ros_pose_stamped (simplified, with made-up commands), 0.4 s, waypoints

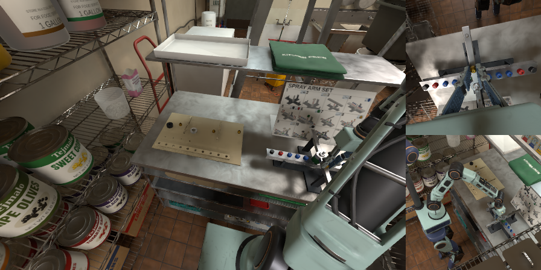R 429 -271 140, 1 0 -100, -9 100 0, 17. Base. Camera -4 154 677, 65 16 -75, 24 -97 0
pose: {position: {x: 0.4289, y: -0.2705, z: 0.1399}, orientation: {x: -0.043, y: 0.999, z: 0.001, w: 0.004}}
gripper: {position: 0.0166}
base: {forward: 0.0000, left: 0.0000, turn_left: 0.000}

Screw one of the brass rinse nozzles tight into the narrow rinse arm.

pose: {position: {x: 0.4289, y: -0.2705, z: 0.1400}, orientation: {x: 0.054, y: 0.999, z: 0.000, w: 0.000}}
gripper: {position: 0.0000}
